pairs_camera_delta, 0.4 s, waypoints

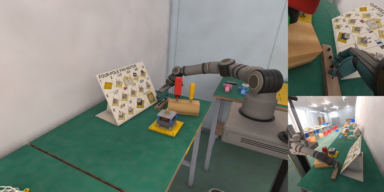R 126 30 1300, -1 92 39, -96 11 -26, 20, tips 13 23 105, 20 55 105, 5 55 106. Base. Camera 577, 1 -92 -40

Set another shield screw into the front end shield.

position x=+0 y=+1 z=+0 grip=-11 thumb thumb_x=+0 thumb_y=+7 thumb_z=+0 index index_x=+0 index_y=-5 index_z=+0 middle middle_x=+0 middle_y=-5 middle_z=+0 | base forward=+0 left=+0 turn_left=+0.0
